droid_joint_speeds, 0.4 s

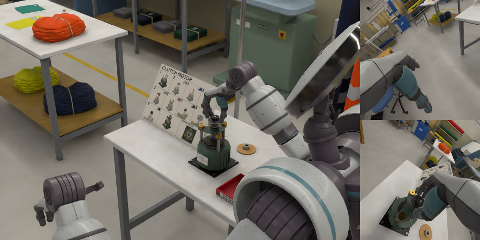R joints 58 27 0 101 27 -97 5, 789 -386 999, -1 0 -100, 100 0 -1, 46, tips 21 24 153, 33 91 154, 9 91 155. L joints 39 39 11 120 41 -99 11, 635 436 1001, 0 0 -100, -100 0 0, 119, tips 21 13 152, 30 -130 154, 6 -130 154. Torso joints 469. Base. Camera -319 856 1924, 63 -60 -49, -69 -73 0

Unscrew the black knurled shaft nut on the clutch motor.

[0.08, 0.00, -0.02, -0.14, 0.00, 0.06, -0.04, 0.61, 0.000, 0.000, 0.000, 0.000, 0.000, 0.000, 0.000, 0.000, 0.000, 0.00, 0.00, 0.00, 0.00, 0.00, 0.00, 0.00, 0.00, 0.000, 0.000, 0.000, 0.000, 0.000, 0.000, 0.000, 0.000, 0.000, 0.000, 0.000, 0.000, 0.000]
